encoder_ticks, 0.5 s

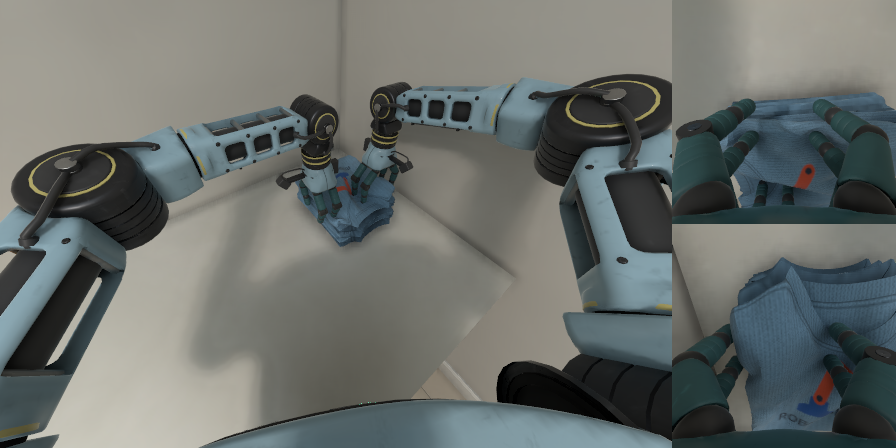R joints 111 27 -124 68 -60 75 93, 577 -192 861, -3 6 -100, -47 88 6, 84, tips 18 -50 131, 19 50 131, -19 50 131, -19 -50 131. L joints 98 0 -99 60 -79 86 81, 524 -39 867, 0 0 -100, 93 36 0, 54, tips 19 35 131, 19 -35 131, -19 -35 131, -19 35 131. Torso joints 582. Base. Camera 130 -14 1277, 63 -10 -77, -16 -99 0
3306,2356,640,2822,1367,2907,3105,84,18,-50,131,19,50,131,-19,50,131,-19,-50,131,3164,2049,921,2735,1154,3030,2965,54,19,35,131,19,-35,131,-19,-35,131,-19,35,131,582,0,0,2048

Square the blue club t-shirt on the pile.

3275,2371,674,2757,1421,2942,3036,84,18,-51,131,19,51,131,-19,50,131,-19,-51,132,3164,2049,921,2735,1154,3030,2965,54,19,35,130,19,-34,131,-19,-34,131,-19,35,131,582,0,0,2048
